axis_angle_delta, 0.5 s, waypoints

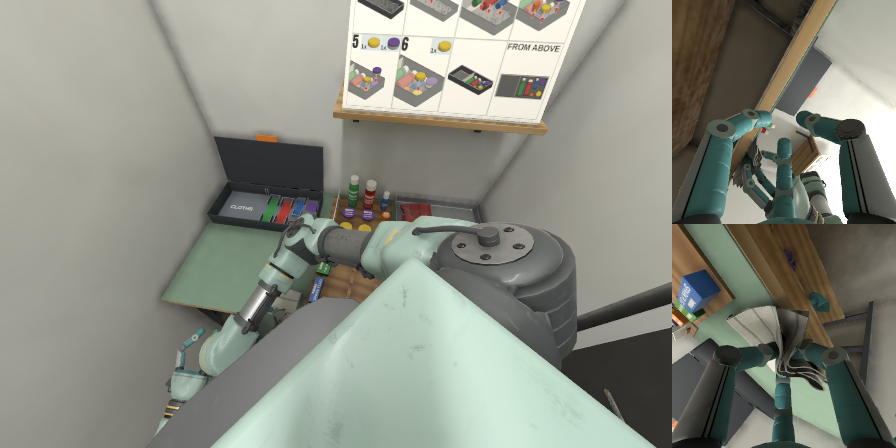R 368 -56 823, 34 -48 -81, 47 83 -29, 4, tips 0 -11 143, 8 5 143, -10 4 143. L 439 112 812, 66 -75 0, 66 58 48, 33, tips 0 25 147, 21 -12 147, -22 -12 147. Base. Head -42 52. Camera 81 -49 1538, 46 -41 -79, -67 -74 0

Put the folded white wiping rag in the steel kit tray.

right position: 0.3 -0.2 2.2; rotation: 0.82 0.57 0.02 1.6; gripper: 1.4; thumb: 0.0 1.8 -1.1; index: -2.5 -1.5 -2.0; middle: 2.6 -1.3 -2.0
left position: 0.0 0.0 0.0; gripper: 3.3; thumb: 0.0 0.0 0.0; index: 0.0 0.0 0.0; middle: 0.0 0.0 0.0
base: 0.0 0.0 0.0
